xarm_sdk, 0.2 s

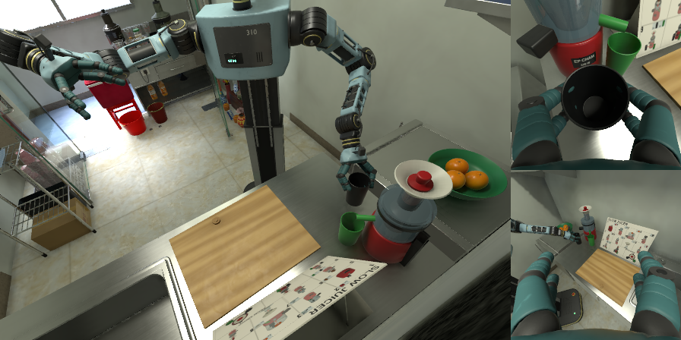R 526 -273 556, 17 88 -45, 97 -23 -10, 112, tips 19 -66 131, 19 66 131, -19 66 131, -19 -66 131. L 441 403 120, 75 16 -65, 21 -98 0, 57, tips 19 36 131, 19 -38 131, -19 -38 131, -19 37 131. Base. Camera 1008 204 825, -66 -18 -73, -13 98 -12
right.set_servo_cartesian([526.3, -273.0, 556.0, -167.4, -62.6, 65.3])
right.set_gripper_position(850)
right.move_thumb(18.6, -65.9, 131.2)
right.move_index(18.6, 65.7, 131.2)
right.move_middle(-18.6, 65.7, 131.2)
right.move_ring(-18.6, -65.7, 131.2)
left.set_servo_cartesian([440.8, 403.0, 119.6, 179.8, -49.7, 12.5])
left.set_gripper_position(436)
left.move_thumb(19.1, 35.9, 130.6)
left.move_index(18.6, -37.6, 131.1)
left.move_middle(-18.6, -37.6, 131.1)
left.move_ring(-18.6, 36.9, 131.2)
base.move(0.0, 0.0, 0.0)

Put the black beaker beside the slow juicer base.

right.set_servo_cartesian([526.1, -272.8, 556.0, -167.5, -62.6, 65.3])
left.set_servo_cartesian([431.9, 468.2, 115.0, 179.8, -49.7, 15.4])
left.set_gripper_position(324)
left.move_thumb(19.0, 23.4, 129.1)
left.move_index(18.6, -17.2, 127.5)
left.move_middle(-18.6, -18.0, 127.5)
left.move_ring(-18.6, 17.1, 127.5)
base.move(0.1, -0.2, 0.0)
